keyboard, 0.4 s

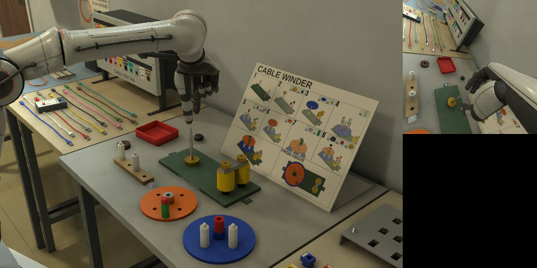R -42 510 1161, 0 100 1, 12 -1 99, 42, tips 21 35 176, 33 98 178, 9 98 178, -14 58 89, -31 56 83. Base. Camera 700, -1 45 89, 100 2 0

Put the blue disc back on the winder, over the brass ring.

> d19 f8 s88 q1 j1 ring 0 -1 4 little 0 0 1
